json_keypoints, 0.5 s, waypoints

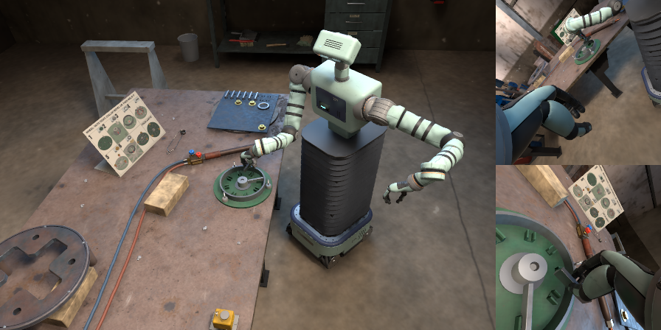R 500 -160 93, -12 -8 -99, 30 -95 4, 3, tips 13 31 104, 19 47 105, 3 47 104. L 299 520 242, 0 0 -100, -64 77 0, 19, tips 13 -24 104, 18 -56 106, 3 -55 105. Base. Camera 1301 1000 1361, -42 -61 -67, -79 62 -7
{"right": {"points": [515.0, -149.9, 211.5, 496.6, -148.8, 92.3, 503.5, -170.7, 93.3], "thumb": [12.9, 31.4, 103.6], "index": [18.6, 46.5, 104.7], "middle": [2.8, 47.4, 104.1]}, "left": {"points": [299.4, 519.1, 362.1, 286.7, 534.3, 242.2, 311.5, 504.7, 242.1], "thumb": [12.8, -24.2, 104.1], "index": [17.9, -55.7, 105.7], "middle": [3.2, -55.1, 104.8]}, "base": [0.0, 0.0, 0.000]}

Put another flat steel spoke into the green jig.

{"right": {"points": [515.9, -146.2, 195.2, 498.1, -145.9, 76.1, 504.2, -165.0, 76.8], "thumb": [14.1, 46.9, 97.4], "index": [16.8, 35.8, 99.8], "middle": [3.3, 41.7, 101.2]}, "left": {"points": [299.3, 518.6, 362.3, 286.6, 534.1, 242.4, 311.7, 504.1, 242.3], "thumb": [12.9, -23.6, 104.2], "index": [17.9, -55.8, 105.7], "middle": [3.7, -55.3, 104.8]}}
